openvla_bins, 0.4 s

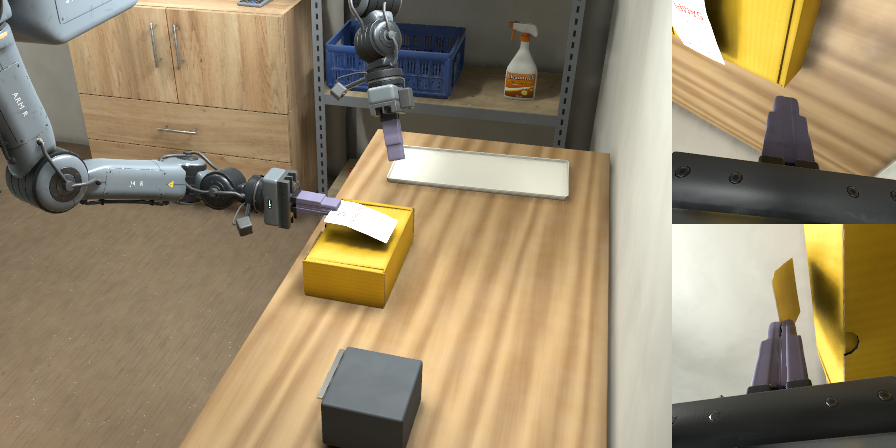R -6 -29 1331, 95 17 -26, -1 85 53, 0. L 111 -129 1406, 16 98 6, 29 -11 95, 0. Base. Camera 784, -2 -85 -52

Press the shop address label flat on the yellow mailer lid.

129 140 136 131 121 137 0 123 157 104 129 128 129 0 128 128 128
